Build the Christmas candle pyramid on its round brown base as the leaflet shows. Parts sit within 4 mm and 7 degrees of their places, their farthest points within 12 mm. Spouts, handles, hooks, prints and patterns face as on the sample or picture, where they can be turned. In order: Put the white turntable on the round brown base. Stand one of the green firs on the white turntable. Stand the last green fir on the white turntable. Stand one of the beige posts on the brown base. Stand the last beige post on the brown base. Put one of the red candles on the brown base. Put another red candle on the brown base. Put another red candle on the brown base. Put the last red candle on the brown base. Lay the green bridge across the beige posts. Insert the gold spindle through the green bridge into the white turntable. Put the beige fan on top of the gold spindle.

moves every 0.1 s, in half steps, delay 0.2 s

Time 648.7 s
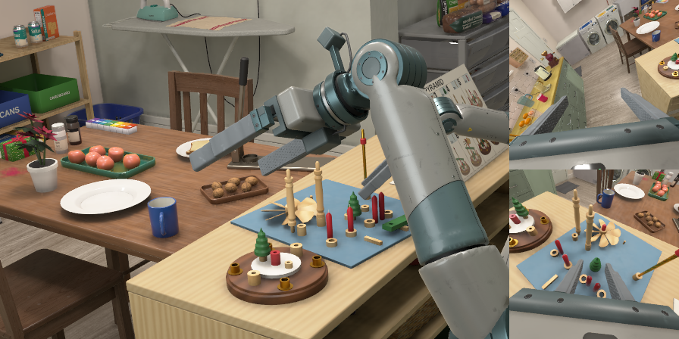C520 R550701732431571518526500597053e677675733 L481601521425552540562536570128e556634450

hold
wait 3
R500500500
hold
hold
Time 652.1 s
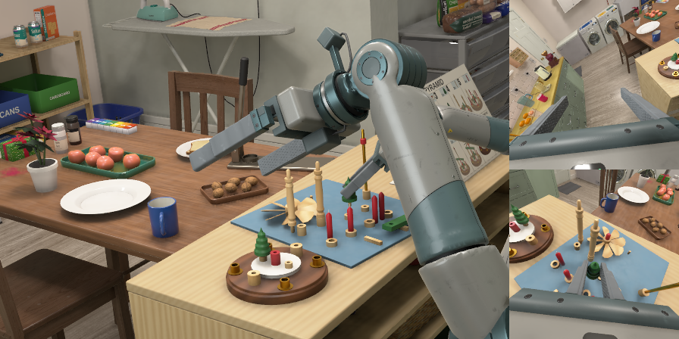C520 R536697727431571515521500598030e661678731 L481601521425552540562536570128e556634450

R441454397500478500500
R439470391500478500500
R439484389500476502500
R439498389498476502500
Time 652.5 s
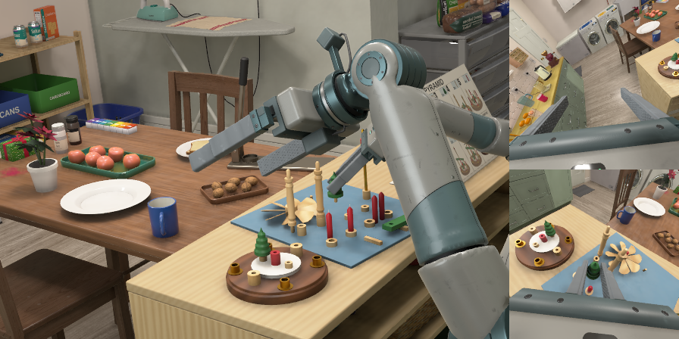C520 R527689711430571507510499599030e649678731 L481601521425552540562536570128e556634450

R439508389498476502500
R436514387498476500500
R436516387500476500500
R438516387500476500500
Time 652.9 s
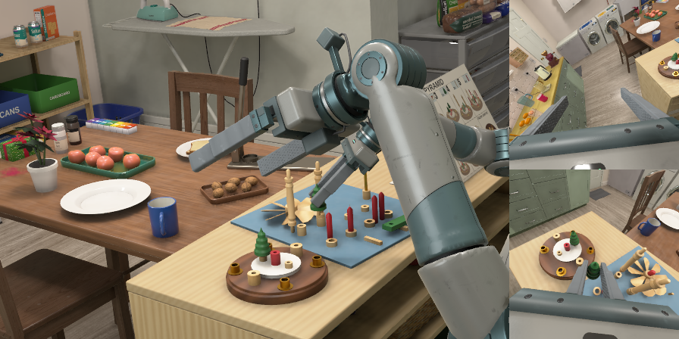C520 R514689690429571496494500600030e631681722 L481601521425552540562536570128e556634450

R441516393500478500500
R445518400500480500500
R455522415500484502500
R467524437500486502500
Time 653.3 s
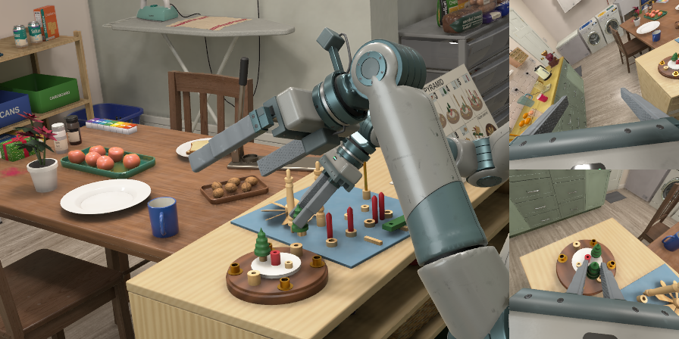C520 R503693670431571487481500598030e617682713 L481601521425552540562536570128e556634450

R481524459
R492522479
R499516492
hold
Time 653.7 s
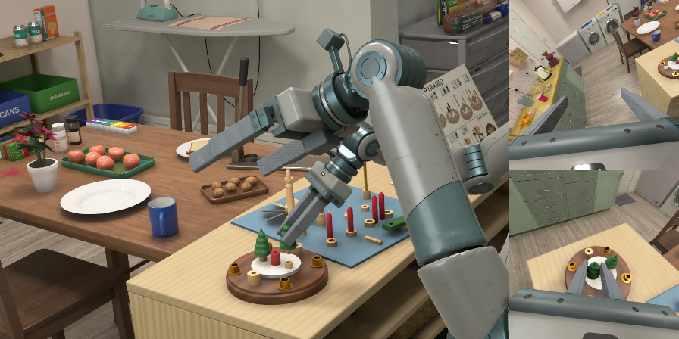C520 R498697662432571483475499597030e613683709 L481601521425552540562536570128e556634450

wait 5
R502496502
hold
hold
hold
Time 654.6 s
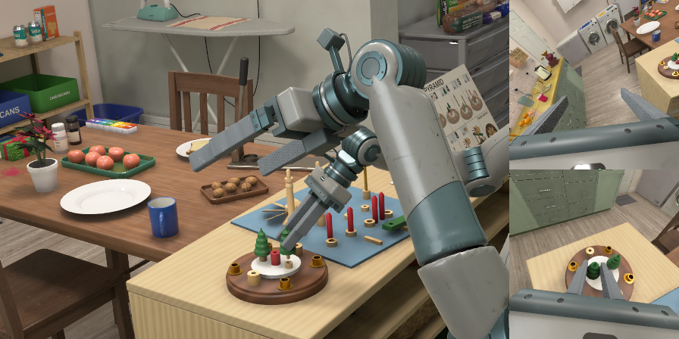C520 R497698661432571482475500597030e613684708 L481601521425552540562536570128e556634450

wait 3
R504502500
R504508500
R504512500
R504514500
R502514500
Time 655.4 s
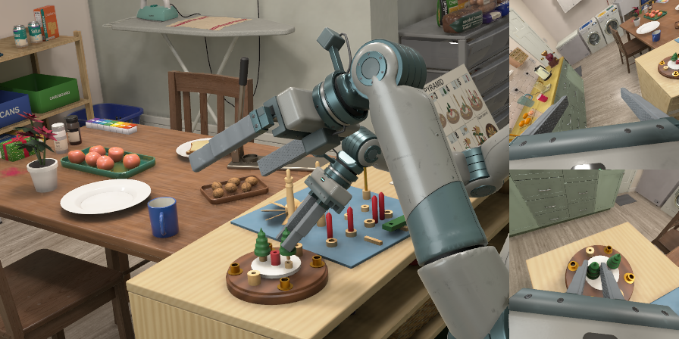C520 R497700661432571482475500597030e614685708 L481601521425552540562536570128e556634450

R502514502
hold
hold
hold
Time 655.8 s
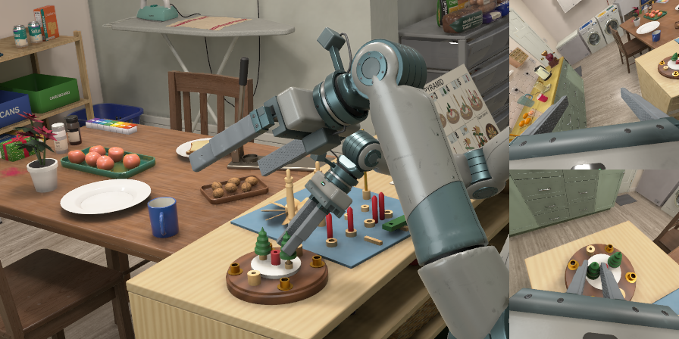C520 R498701661431571482475500597030e615686707 L481601521425552540562536570128e556634450

R502506502502500500500
R504506502504500504500
R504508500509500507500
R506508499511500511500
R506508499511500511500
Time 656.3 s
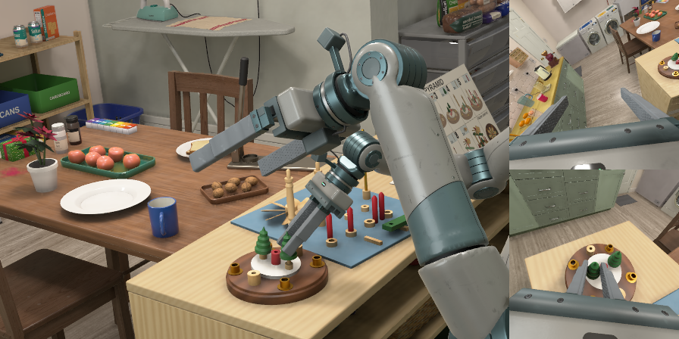C520 R498701661430570483474498597030e616686707 L481601521425552540562536570128e556634450

R506510499509500509500
R504516502
R502524502
R502532504
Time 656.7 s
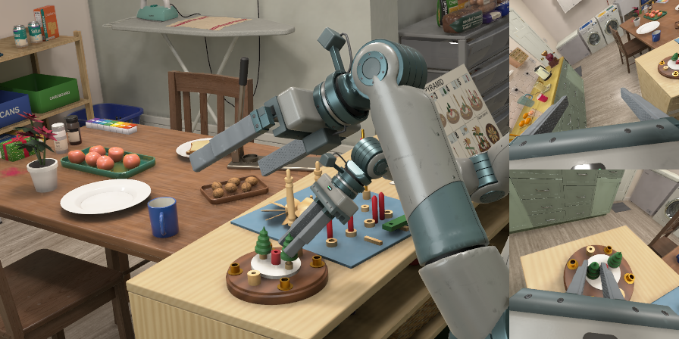C520 R498702660425565487475491596030e619689707 L481601521425552540562536570128e556634450

R502536504
R502536504
hold
hold
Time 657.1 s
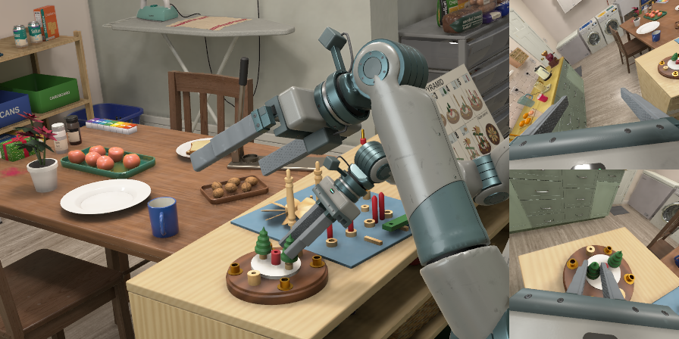C520 R498702660424564487475490596030e620690706 L482601521424552540562536570128e556634450

hold
R500538504
R500544504
R500550504
R502550504
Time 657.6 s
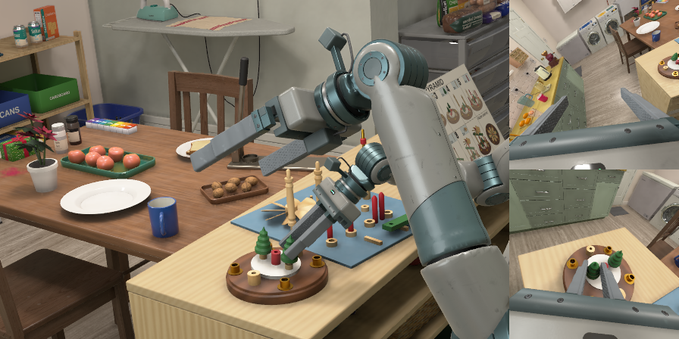C520 R498703660424563487475490596030e620690706 L481601521424552540562536570128e556634450

hold
hold
hold
R502524502
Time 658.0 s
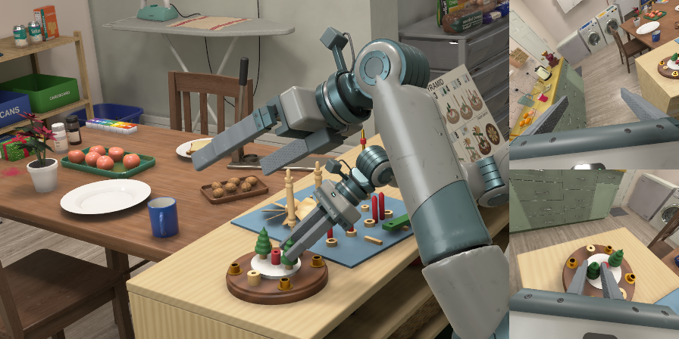C520 R498704661423562487475489596030e621690706 L482601521424551540562536570128e556634450

R502506502499500488521
R500502504497500484500
R498496504493500485500
R498486504489500487500
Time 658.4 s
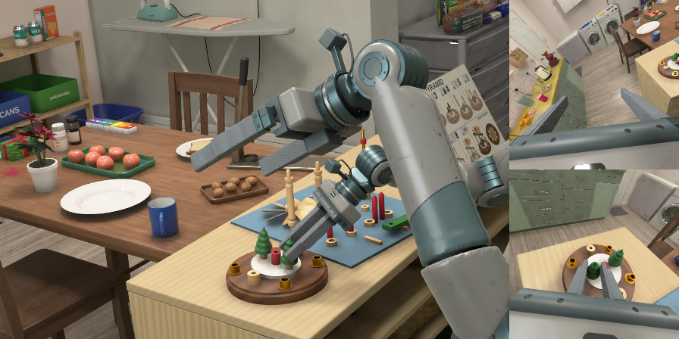C520 R499705661425565487475490596049e619690706 L481601521425552540562536570128e556634450

R500488502489500487500
hold
R500496500496500494500
hold
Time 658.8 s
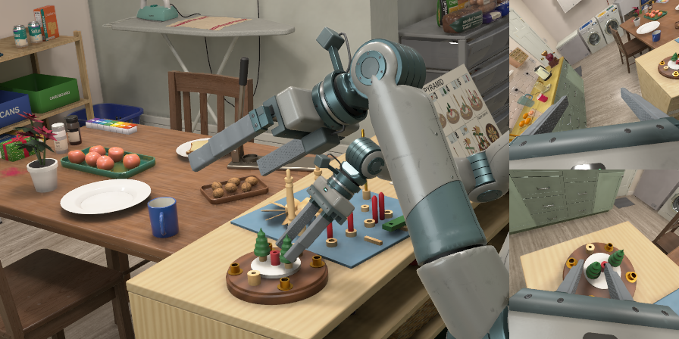C520 R498704661431570483474498597051e616686707 L481601521424552540562536570128e556634450

R502498502
hold
hold
hold
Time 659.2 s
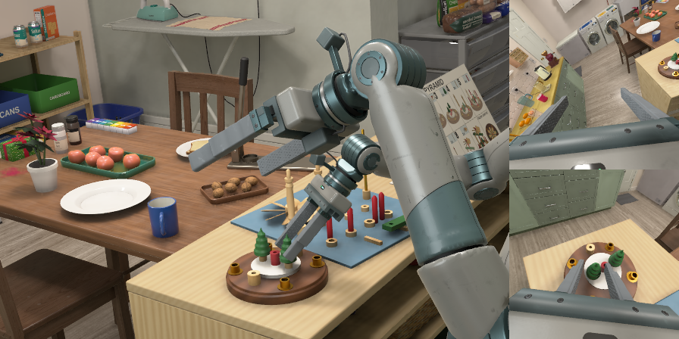C520 R497703661432571482474500597051e615686707 L481601521425552540562536570128e556634450

hold
hold
R504500500
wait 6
R506494503
R512486505
R527472510
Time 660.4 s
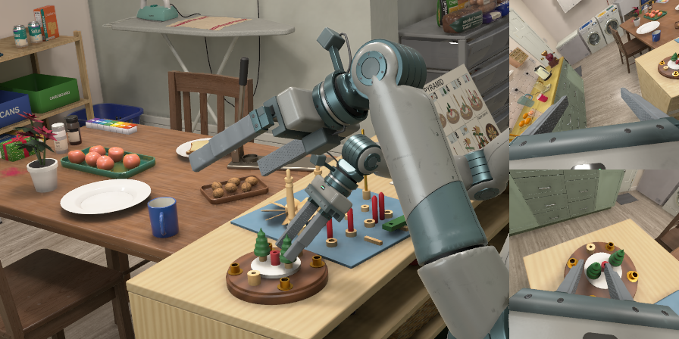C520 R498704661432571482474500597051e615686707 L481601521425552540562536570128e556634450

R542458517
R555446534
R563442555500500500497
R561446581
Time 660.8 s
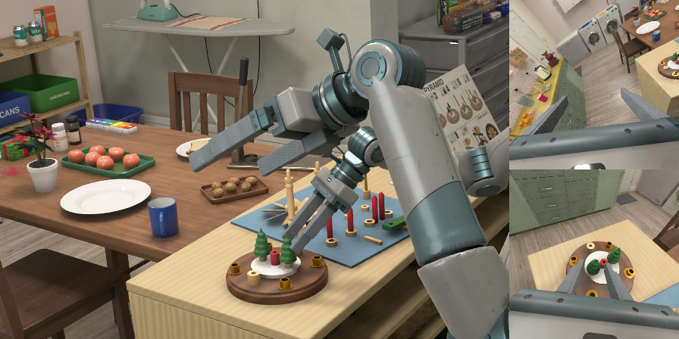C520 R504698664432571482474500597051e619685712 L481601521425552540562536570128e556634450

R559452601
R554458614
R552462618500500500496
R550464622
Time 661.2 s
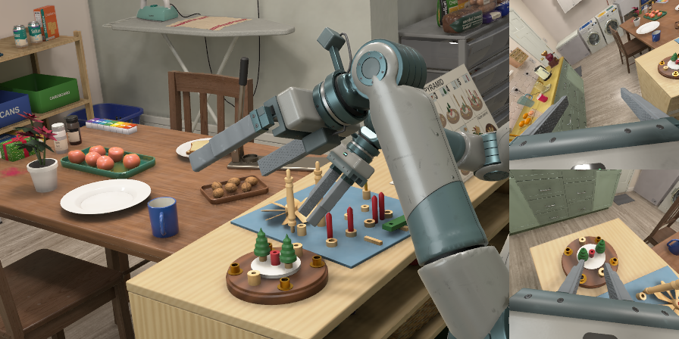C520 R514689680432571482474500597048e629679723 L481601521425552540562536570128e556634450

R551464624
R549464624
R548464620
R546468615
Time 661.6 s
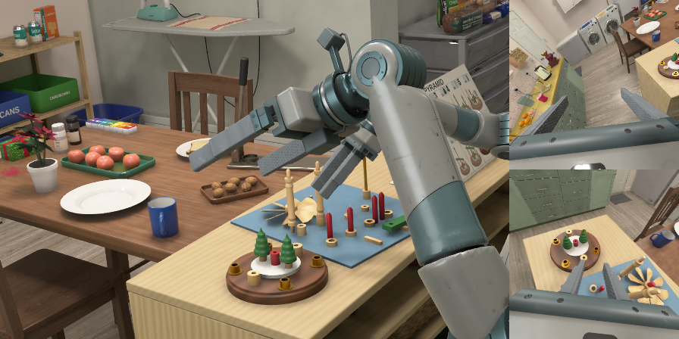C520 R522683701432571482474500597044e643671734 L481601521425552540562536570128e556634450

R543474607
R540488597
R535504587
R524526576
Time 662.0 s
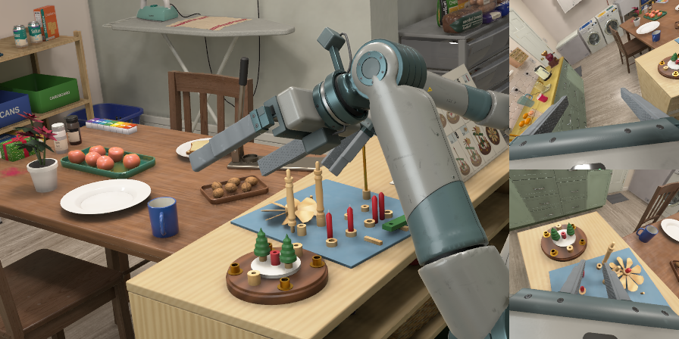C520 R530678720432571482474500597044e654663741 L481601521425552540562536570128e556634450

R511542563
R494548543
R482546524
R478536506
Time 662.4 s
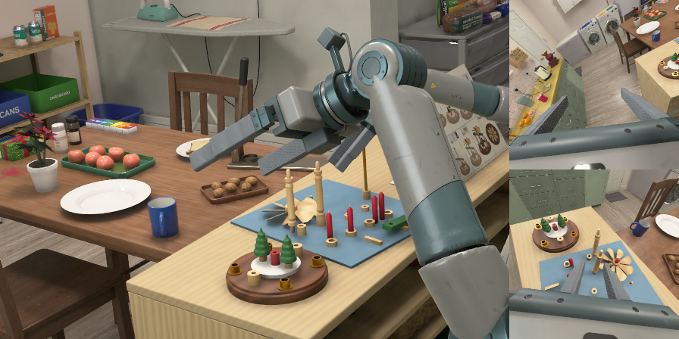C520 R532684732432571482474500597044e659663741 L481601521425552540562536570128e556634450

R484524499
R492512499
hold
hold
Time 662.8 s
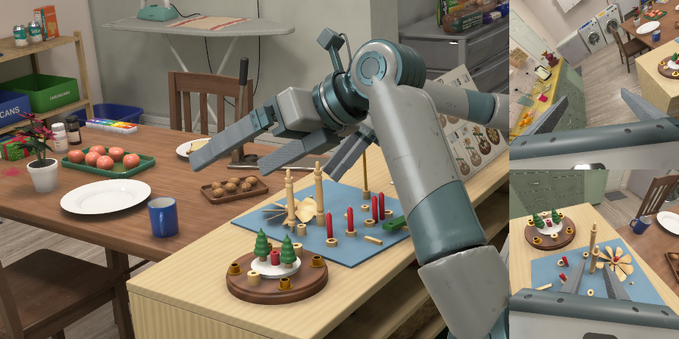C520 R529690733432571482474500597044e657665740 L481601521425552540562536570128e556634450

hold
hold
hold
R502496498
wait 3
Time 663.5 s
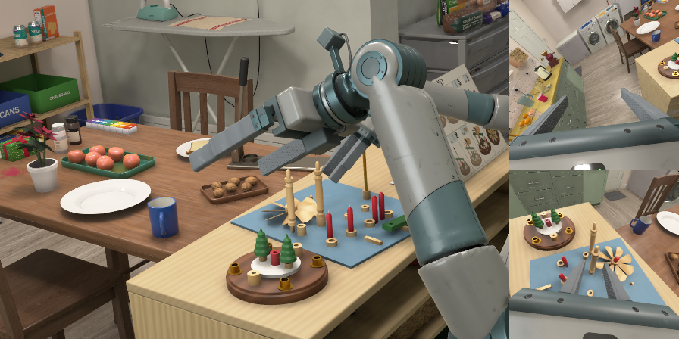C520 R529690732432571482475500597044e656665740 L481601521425552540562536570128e556634450

R496504498
R488512497
R475526492
R467534491
R463540489
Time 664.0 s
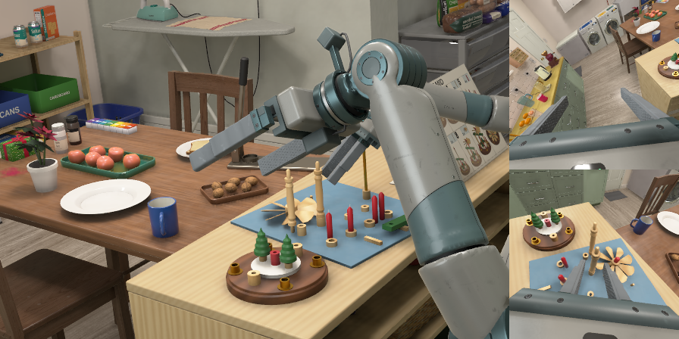C520 R526692732432571482474500597044e654666739 L481601521425552540562536570128e556634450

R465538491
R473530492
R482520496500500502500
R492510497
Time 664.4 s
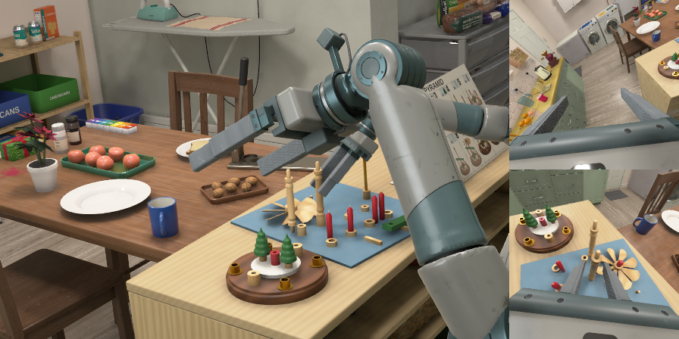C520 R520699730432571482474500597044e649670736 L481601521425552540562536570128e556634450

R498504498
hold
hold
R502498500500500500460
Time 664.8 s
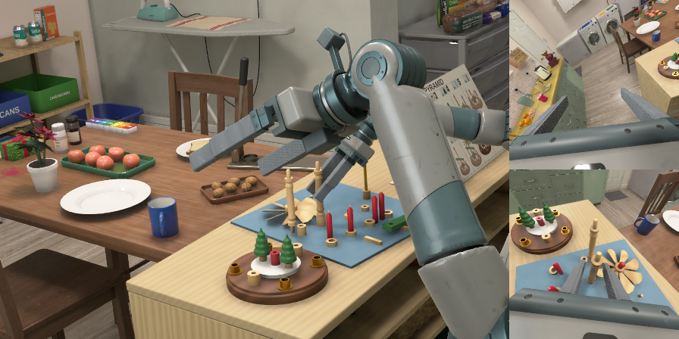C520 R519700730431571482474500597044e648671735 L481601521425552540562536570128e556634450

R502498500500500500460
R502498500500500500465
hold
hold
R502492502
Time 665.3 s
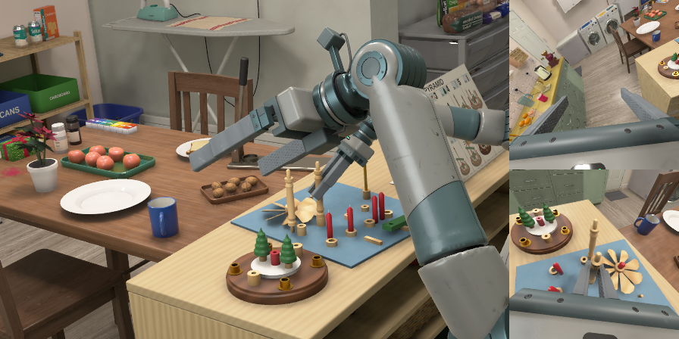C520 R518700730432571482474500597017e647671735 L481601521425552540562536570128e556634450

R502482500
R502464500
R499448494
R493430483
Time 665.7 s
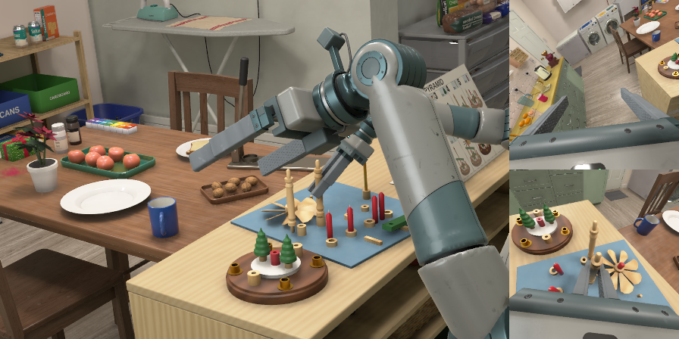C520 R518698730432571482474500597017e647670736 L481601521425552540562536570128e556634450

R485418467
R478420450
R471426436
R464440427
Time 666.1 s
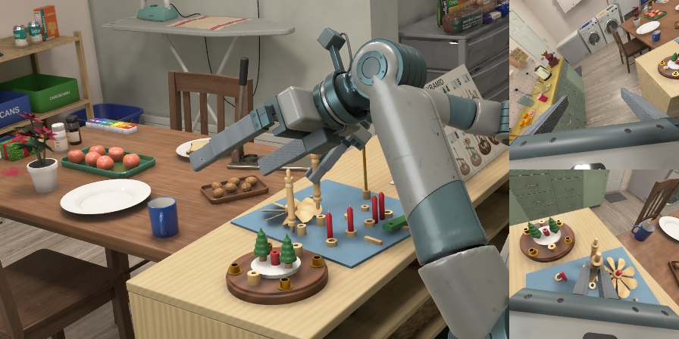C520 R516685725432571482474500597017e642666737 L481601521425552540562536570128e556634450

R459452419
R456466409
R451474400
R447478392
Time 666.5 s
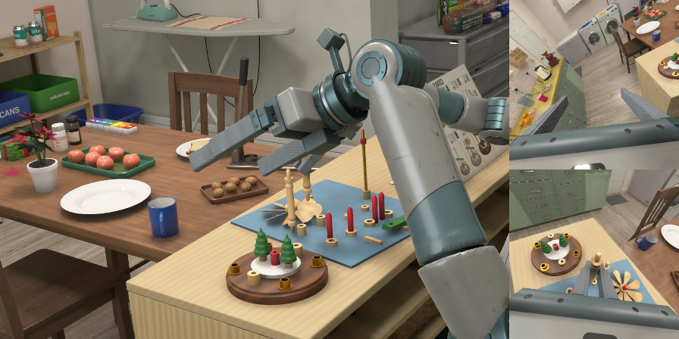C520 R509676711432571482474500597017e631664735 L481601521425552540562536570128e556634450

R444478386e407508448
R442480384
R442482382
R442488384
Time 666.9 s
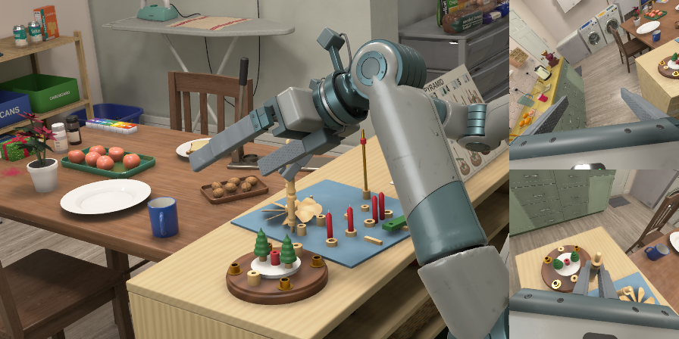C520 R498673692432571482474500597017e616665727 L481601521425552540562536570128e556634450

R442496384
R444512386
R447526390
R451542398
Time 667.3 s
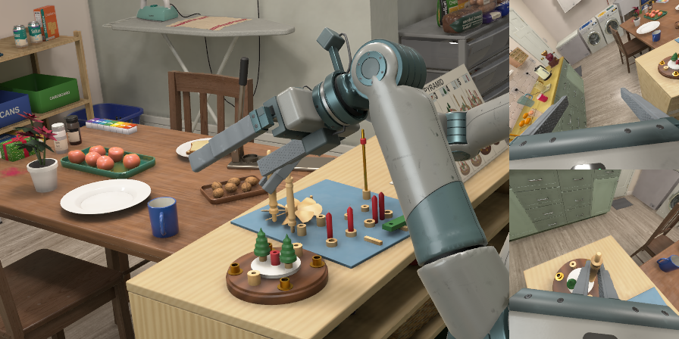C520 R488673672432571482474500597017e601666715 L481601521425552540562536570128e556634450

R456552409
R468556430498500500500
R478552452
R490540473
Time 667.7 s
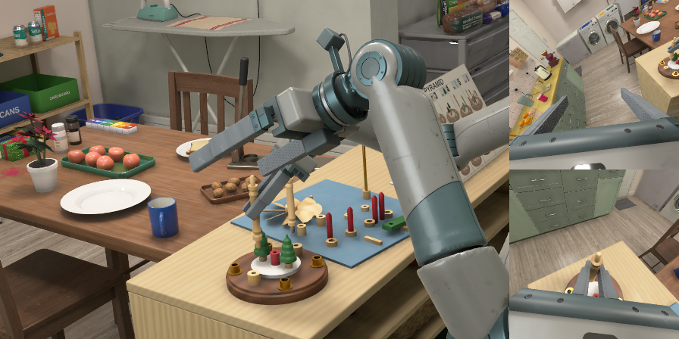C520 R479681655432571482474500597017e593669703 L481601521425552540562536570128e556634450

R497528486
hold
hold
hold
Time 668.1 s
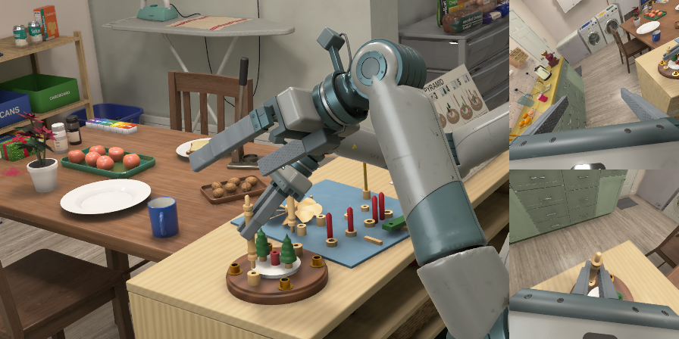C520 R477687651432571482474501597017e593672700 L481601521425552540562536570128e556634450

R502498502
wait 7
R504496502
hold
hold
hold
R502504502
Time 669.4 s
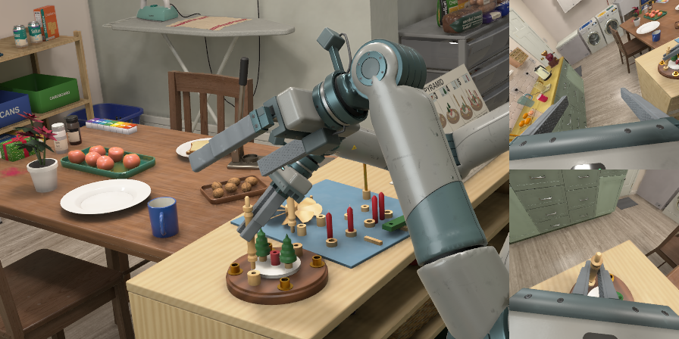C520 R477687652432571481474501597017e593672700 L481601521425552540562536570128e556634450

R502510502502500500500
R502514502
R502516500
R502518500
R502518500
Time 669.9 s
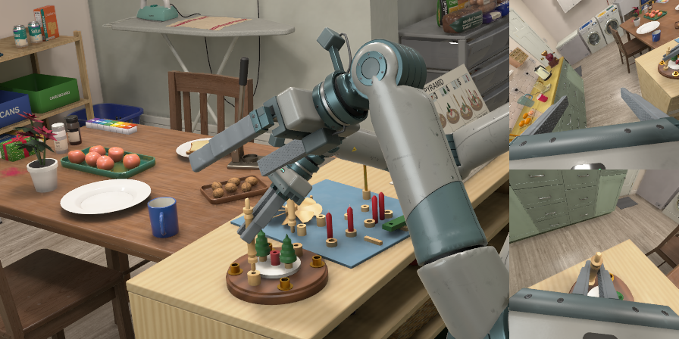C520 R477689652432571482474500597017e593673700 L481601521425552540562536570128e556634450

R504516502
R504516502
hold
hold
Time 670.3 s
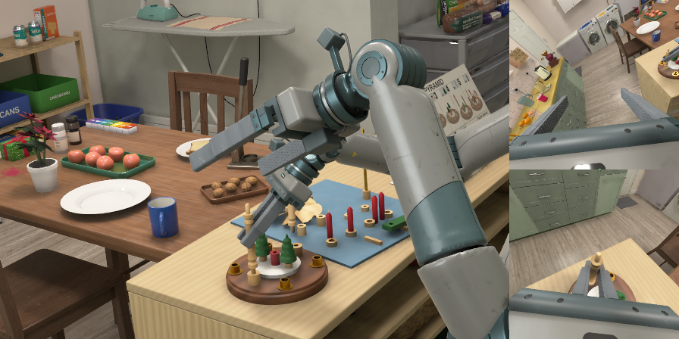C520 R477692652432571482474500597017e594674700 L481601521425552540562536570128e556634450

hold
hold
hold
R502510500
